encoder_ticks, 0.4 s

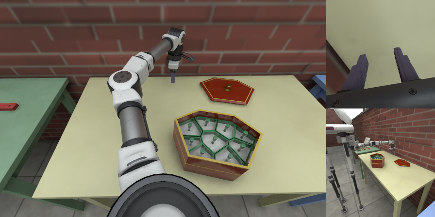R joints -24 91 88 57 91 92 67, 903 -58 70, 0 0 -100, -98 18 0, 44. Torso joints 614. Base. Head 0 50. Camera 248 0 582, 64 0 -76, 0 -100 0
1777,3078,3045,2701,3079,3096,2811,44,614,0,0,2048,2049,2615

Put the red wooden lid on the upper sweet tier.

1777,3078,3045,2700,3079,3096,2811,44,614,-7,-74,2048,2048,2615
